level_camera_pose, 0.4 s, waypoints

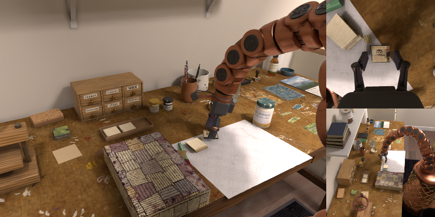R 183 502 762, -18 98 1, 5 0 100, 66. Camera 1273, 1 48 88, 100 -2 0
R546625441482598501505500600066

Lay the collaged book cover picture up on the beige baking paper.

R546629440
